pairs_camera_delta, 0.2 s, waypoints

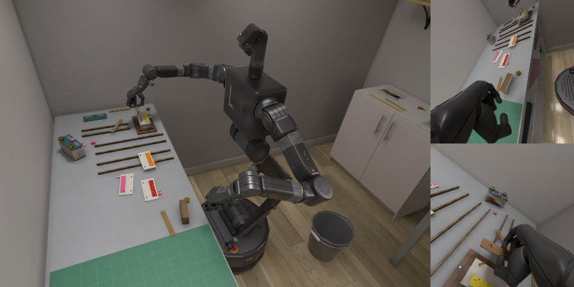R -459 -208 1621, -3 83 55, -91 21 -37, 6, tips 18 31 107, 19 61 108, 6 43 68, -10 41 61, -21 40 55. L 13 247 1071, -6 80 60, 90 30 -31, 13, tips 17 -27 106, 17 -67 108, 6 -43 74, -10 -40 66, -21 -39 60. Base. Camera 1811, 6 -79 -61

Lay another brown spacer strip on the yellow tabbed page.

R: position x=+0 y=+1 z=-1 rotation rx=+0.2 ry=+0.1 rz=-0.1 grip=-6 thumb thumb_x=+0 thumb_y=+3 thumb_z=-1 index index_x=+0 index_y=-2 index_z=-1 middle middle_x=+0 middle_y=+0 middle_z=+1 ring ring_x=+0 ring_y=+0 ring_z=+0 little little_x=+0 little_y=+0 little_z=+0 | L: position x=+0 y=+1 z=-1 rotation rx=+0.1 ry=+0.0 rz=+0.0 grip=+1 thumb thumb_x=+0 thumb_y=+1 thumb_z=+1 index index_x=+0 index_y=+0 index_z=+0 middle middle_x=+0 middle_y=+0 middle_z=+0 ring ring_x=+0 ring_y=+0 ring_z=+0 little little_x=+0 little_y=+0 little_z=-1 | base forward=-7 left=-11 turn_left=-1.8
